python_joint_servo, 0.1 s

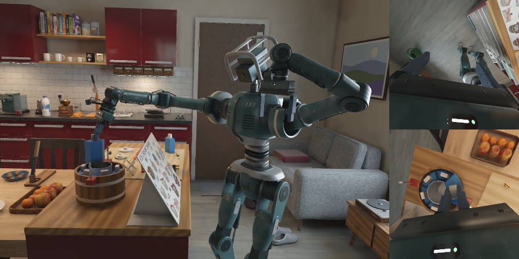R joints 97 31 -88 44 -98 75 20, 703 -341 266, 41 -5 -91, -12 -99 0, 15. L joints 155 67 -117 108 -56 115 -137, 323 339 424, 0 0 -100, 0 -100 0, 110. Torso joints 479. Base. Camera 1155 917 564, -62 -76 -20, -78 63 3
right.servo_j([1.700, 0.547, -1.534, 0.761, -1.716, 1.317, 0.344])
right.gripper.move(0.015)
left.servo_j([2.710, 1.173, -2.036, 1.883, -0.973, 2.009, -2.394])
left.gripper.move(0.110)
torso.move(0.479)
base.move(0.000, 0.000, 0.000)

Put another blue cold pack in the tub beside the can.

right.servo_j([1.658, 0.566, -1.541, 0.801, -1.728, 1.279, 0.372])
right.gripper.move(0.000)
left.servo_j([2.712, 1.174, -2.035, 1.885, -0.973, 2.010, -2.393])
